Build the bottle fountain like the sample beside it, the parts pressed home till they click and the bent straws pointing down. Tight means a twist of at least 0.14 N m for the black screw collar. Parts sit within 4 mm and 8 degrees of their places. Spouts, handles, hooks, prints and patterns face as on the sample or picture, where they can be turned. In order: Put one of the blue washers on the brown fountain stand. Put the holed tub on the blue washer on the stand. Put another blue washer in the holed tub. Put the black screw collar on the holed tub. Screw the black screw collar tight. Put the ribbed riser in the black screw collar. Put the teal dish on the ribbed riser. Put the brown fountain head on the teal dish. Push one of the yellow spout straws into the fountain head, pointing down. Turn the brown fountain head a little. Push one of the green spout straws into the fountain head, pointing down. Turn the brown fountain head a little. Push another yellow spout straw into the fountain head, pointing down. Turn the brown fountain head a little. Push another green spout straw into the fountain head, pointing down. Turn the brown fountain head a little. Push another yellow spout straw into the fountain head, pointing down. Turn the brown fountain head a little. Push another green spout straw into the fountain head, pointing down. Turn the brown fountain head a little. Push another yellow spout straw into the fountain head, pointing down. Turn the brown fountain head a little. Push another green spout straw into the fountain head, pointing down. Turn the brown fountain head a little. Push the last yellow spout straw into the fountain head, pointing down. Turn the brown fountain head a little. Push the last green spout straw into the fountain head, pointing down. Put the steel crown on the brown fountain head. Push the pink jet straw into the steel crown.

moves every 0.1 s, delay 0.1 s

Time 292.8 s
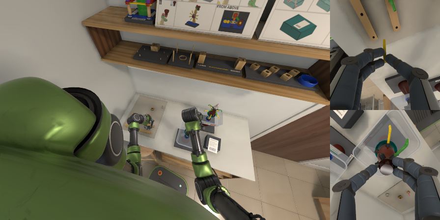C557 R546679332500600500415500448029t500477645i512522646m488522647e547651241 L468719351517598501572487569000t500509645i512491646m488493647e457654254

Ri500495500m500494500 L557486495515532507500
Rt500505500i500494500m500494500 L556485493517531506500
Rt500505500m500495500 L555485491519531505500
Rt500505500i500499500m500500499 L553484488521530504500
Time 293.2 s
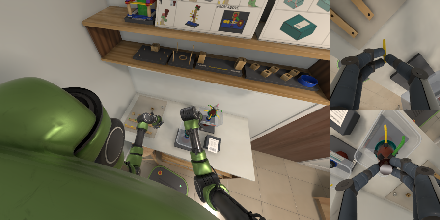C557 R546679332500600500409500458019t500482646i512517647m488517647e546650243 L486715351511599513592485536000t500509645i512491646m488493647e454654252

Rt500508497i500494497m500493497 L550483486522529502500
R501501499t500516492i500487494m500486494 L546482482523528501500
R500502499t500522489i500481492m500480492 L542481478523528499500
Rt500521489 L538481473524528498500
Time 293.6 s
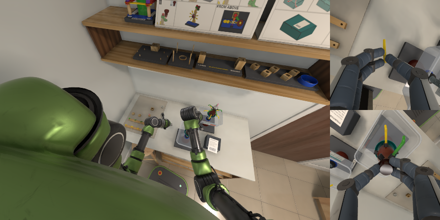C557 R546679332500600500409500458015t500484645i512516646m488517646e546650244 L503709347515593533599484501000t500509645i512491646m488493647e449653248

Rt500520490 L534482469524527497500
L529484463524527496500
L525485460524527495500
L521487456524528493500
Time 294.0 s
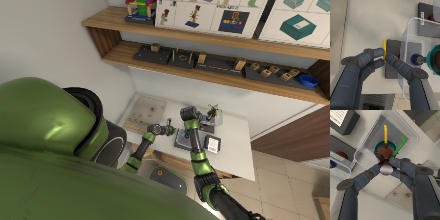C557 R546680332500600500409500458014t500485644i512516646m488516646e546650244 L514704337530582549593486467000t500509645i512491646m488493647e442651241

L518488455524528492500
L515491456524527492500
L514494460525526491500
L513497468525524491500
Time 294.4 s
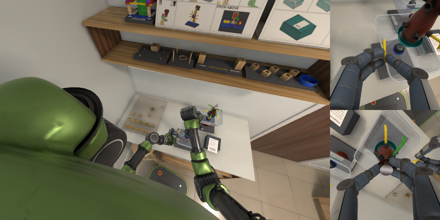C557 R546680332499600500409500458014t500485644i512516646m488516646e546650244 L520700324552564556577492437000t500509645i512491646m488493647e434646233

L512498477524522490500
L512499488521518492500
L512500496517514493500
L511500501
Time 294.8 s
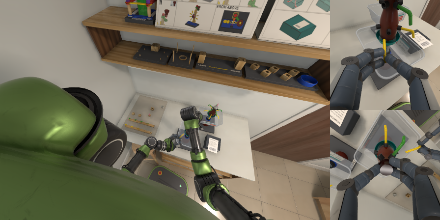C557 R546680332500600500409500458014t500485644i512516646m488516646e546650244 L525699317571543556560504420000t500509645i512491646m488493647e433645230

L509500503506505498500
hold
hold
hold
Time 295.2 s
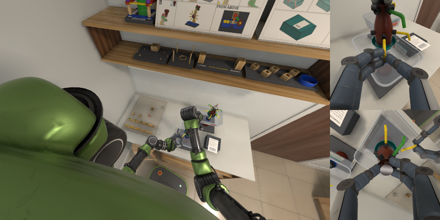C557 R546680332499600500409500458014t500485644i512516646m488516646e546650244 L527699318575537554556508417000t500509645i512491646m488493647e435646232

hold
L501499500501499503500
L503499500502498506500
L503498501
L503499500502498503500
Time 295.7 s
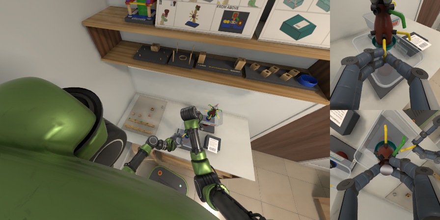C557 R546680332499600500409500458014t500485644i512516646m488516646e546650244 L528699318574539555556510418000t500509645i512491646m488493647e434646233

L503499501501499501500
L503499501
L504499502
L504499502
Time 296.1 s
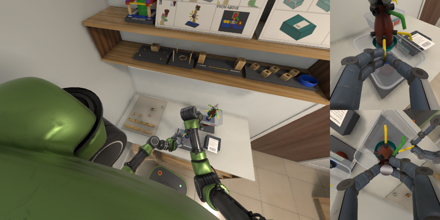C557 R546680332500600500409500458014t500485644i512516646m488516646e546650244 L529699318572540557557513419000t500509645i512491646m488493647e432646234

hold
hold
hold
hold
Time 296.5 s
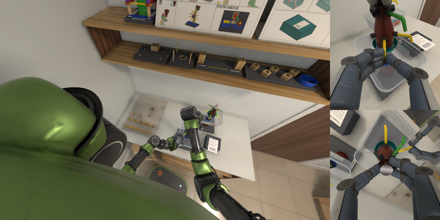C557 R546680332499600500409500458014t500485644i512516646m488516646e546650244 L530699319572540557557513419000t500509645i512491646m488493647e433647235

L502500500t500489495i500510496m500511495
L503500502t500486493i500512495m500514493
L505500504501500500500t500485493
L507500505i500512495
L507500504502500501500
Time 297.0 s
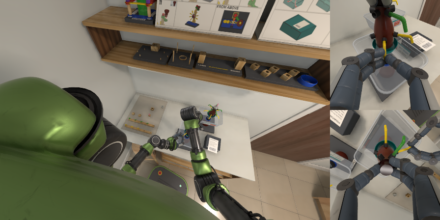C557 R546680332499600500409500458014t500485644i512516646m488516646e546650244 L530699320572540557557513419000t500508644i512492646m488494646e433647236

L507499505
hold
hold
hold
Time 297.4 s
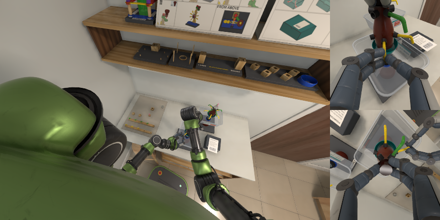C557 R546680332500600500409500458014t500484644i512515646m488515646e547650244 L532699321572540557556515419000t500508644i512492646m488494646e434648237

L502499501
L499499499t500489495i500509496m500510495
Lt500496499i500503499m500503499
L500500499t500501500i500499500m500499500
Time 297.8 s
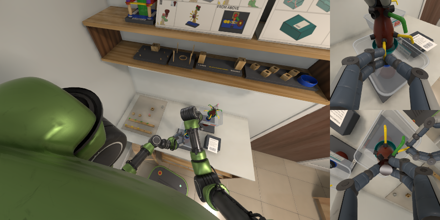C557 R546680332500600500409500458014t500484644i512515646m488516646e546650244 L531699320572540557557515419000t500508644i512492646m488494646e433647237

Lt500502500i500498500m500498500
Lt500503500i500497500m500497500
Lt500504500i500496500m500496500
Lt500506500i500494500m500493500
hold
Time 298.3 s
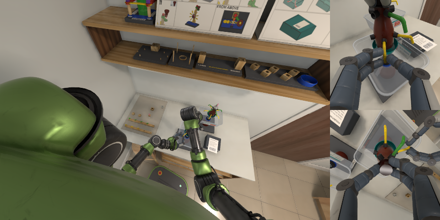C557 R546680332500600500409500458014t500484644i512515646m488516646e546650244 L531699320572539557557515419006t500512645i512488646m488490646e433647236

Li500498500
Lt500501501i500499501
hold
L498499498
L496498496500499500500
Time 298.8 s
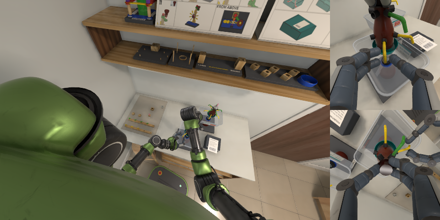C557 R546680332499600500409500458014t500484644i512515646m488516646e546650244 L531699320572539557557515419016t500517645i512484647m488484646e433647236

L491496493497498500500
R501500499500499499500 L488495492494495501500
R501500499500493499500 L486496495489491502500
R500501499500486499500 L485497502485486503500
